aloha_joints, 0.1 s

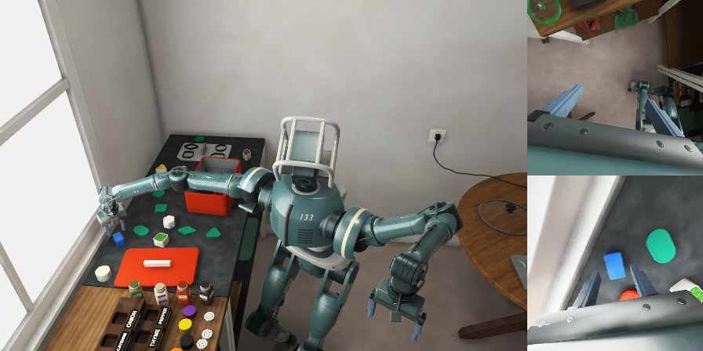R joints 90 72 -104 34 -85 80 -108, 379 -741 79, -4 -11 -99, -95 32 0, 53. L joints 6 128 4 91 129 -98 4, 346 468 368, 0 0 -100, 0 -100 0, 110. Torso joints 350. Base. Camera 1092 627 1351, -64 -50 -58, -60 80 -2
[0.104, 2.241, 0.071, 1.593, 2.249, -1.715, 0.063, 1.00, 1.573, 1.252, -1.809, 0.597, -1.489, 1.401, -1.892, 0.48, 0.350, 0.000, 0.000, 0.000]

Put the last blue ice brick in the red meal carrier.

[0.102, 2.242, 0.072, 1.593, 2.250, -1.715, 0.063, 1.00, 1.548, 1.245, -1.806, 0.584, -1.474, 1.385, -1.898, 0.48, 0.350, 0.000, 0.000, 0.000]
